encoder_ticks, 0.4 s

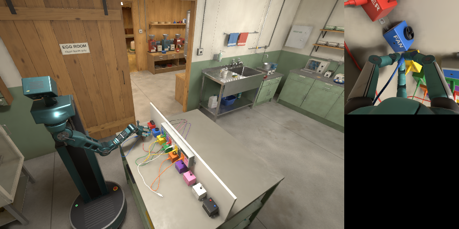R joints -96 30 90 31 -85 55, -30 615 943, 0 83 -56, 86 28 42, 9, tips 0 -12 151, 12 7 151, -11 6 151. Torso joints 644. Base. Camera 1079 210 1943, -71 42 -56, 49 87 3
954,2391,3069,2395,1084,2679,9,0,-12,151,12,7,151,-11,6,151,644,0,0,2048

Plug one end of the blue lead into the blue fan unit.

921,2298,3030,2399,1325,2560,12,0,9,138,-13,-8,132,16,-8,132,644,0,0,2048
